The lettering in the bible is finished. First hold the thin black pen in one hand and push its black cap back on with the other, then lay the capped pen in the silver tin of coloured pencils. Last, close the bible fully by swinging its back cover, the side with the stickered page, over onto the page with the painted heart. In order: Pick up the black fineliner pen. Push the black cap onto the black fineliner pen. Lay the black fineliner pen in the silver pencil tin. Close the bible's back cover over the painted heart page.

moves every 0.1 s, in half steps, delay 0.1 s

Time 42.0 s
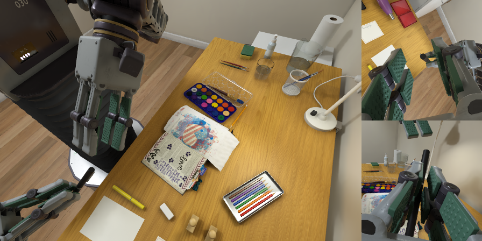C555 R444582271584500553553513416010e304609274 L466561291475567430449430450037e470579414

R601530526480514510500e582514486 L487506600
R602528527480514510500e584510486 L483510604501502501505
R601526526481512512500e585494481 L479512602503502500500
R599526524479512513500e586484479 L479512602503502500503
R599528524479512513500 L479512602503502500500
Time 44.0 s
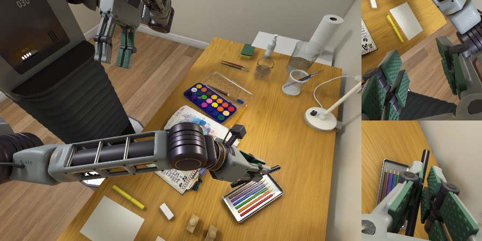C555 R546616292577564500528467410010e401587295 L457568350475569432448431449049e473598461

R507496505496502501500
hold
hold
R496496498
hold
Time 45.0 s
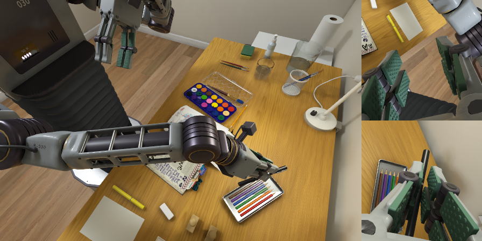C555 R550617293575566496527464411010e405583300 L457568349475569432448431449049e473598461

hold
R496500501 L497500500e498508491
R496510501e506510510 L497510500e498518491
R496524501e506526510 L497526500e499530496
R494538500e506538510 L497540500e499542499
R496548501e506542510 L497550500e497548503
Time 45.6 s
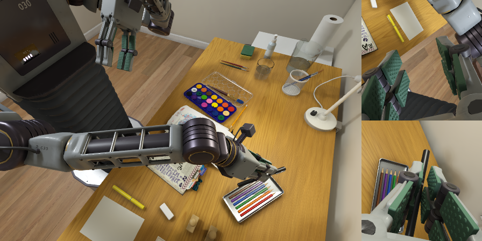C555 R550620293575566496527464411010e406586301 L457571349475569432448431449049e472601460

R496548501e506540510 L497548500e499546501
R496542501e505538509 L497542500e499544499
R494534500e505536509 L497536500e500540497
R494532500e508534509 L497534500e502538496
R496536501e506536510 L497536500e500540497
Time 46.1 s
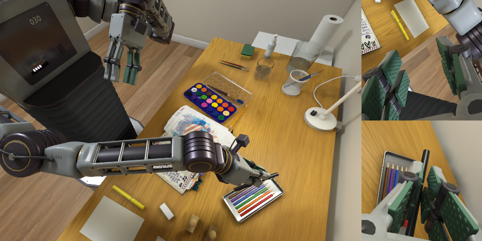C555 R550632293575566496527464411010e405598301 L457583349475569432448431449049e472613461

R496536501e508536509 L497538500e500542497
R496534501e507536507 L497536500e500540497
R497534500e507534507 L497536500e500540497
R497536500e508536509 L497536500e500540497
R496532501e507536507 L497532500e503540495
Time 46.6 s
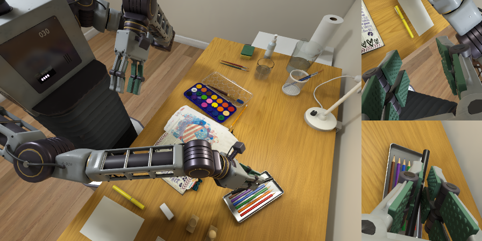C555 R550642293575566496527464411010e405608301 L457593349475569432448431449049e472623461

R496520501e505530506 L499520501e503530492
hold
L496498501
hold
hold
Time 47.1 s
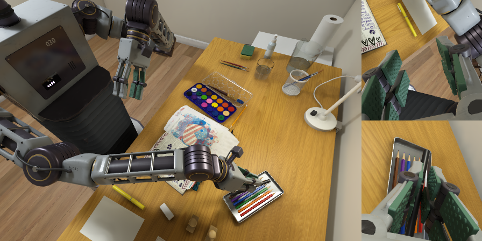C555 R550647293575566496527464411010e406614301 L457598349475569432448431449049e472629460

hold
R497508500
R499518499501502501500
R503530497
R506536497501502499500
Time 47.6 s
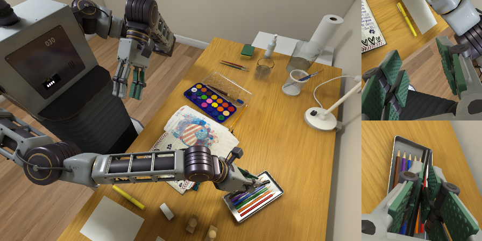C555 R550650292575566496527465411010e406614302 L457599349475569432448431449049e472629460

R504538499501502499500
R501532499
R499522499500502500500
R496516498
R494510500
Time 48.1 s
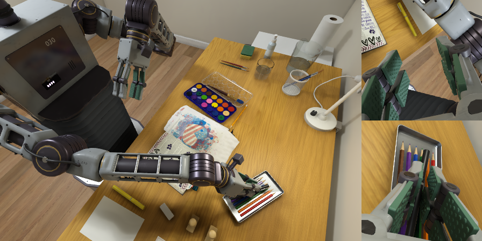C555 R552659292575566496526466410010e409614307 L457599349475569432448431449049e472629460

R493506501500500500512
hold
hold
hold
hold
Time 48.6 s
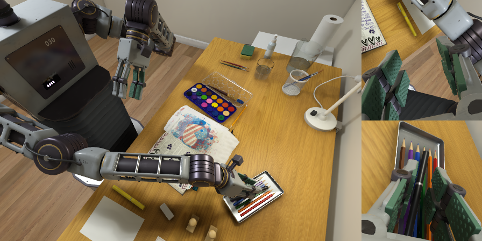C555 R552661292575566496525465410021e409614308 L457598349475569432448431449049e472629460

hold
hold
hold
hold
R494492500 L497490500
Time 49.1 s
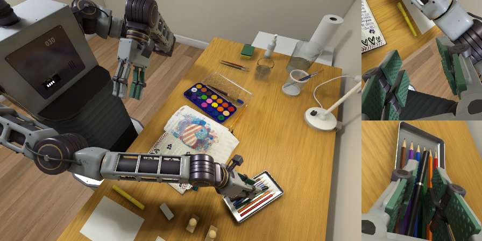C555 R552661292575566496525466410021e409614308 L457599349475569432448431449049e472629460

R494480500e508476512 L499478499e500482497
R496462501e506458513 L499462499e500464497
R494444503e505448509 L497450500e500452497
R491442502e504450504 L496446501e502452496
R492446500e505452506 L496448501e503454495
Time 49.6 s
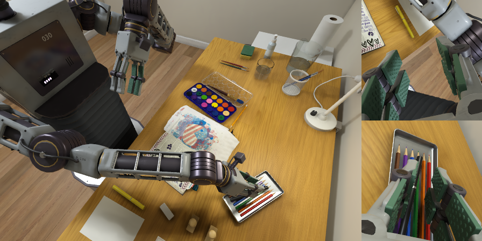C555 R553656292575567496526466410022e409608308 L457593349475569432448431449049e473623460

R494454500e506452510 L497454500e500458497
R494458503e508454512 L497460500e499462499
R494454503e506452510 L497456500e500458497
R493454501e506452510 L497456500e500458497
R493452501e506450510 L497454500e500456497
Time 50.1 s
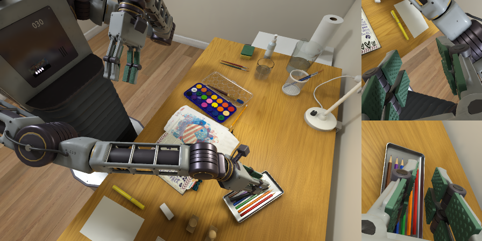C555 R552643292574567496526466410022e409598308 L457580349475569432448431449049e473611459

R493454501e506452510 L497456500e499458499
R493454501e506450510 L497456500e499458499
R493464501e508450515 L497464500e497462503
R493476501e509464516 L496478498e497474503
Le499492501
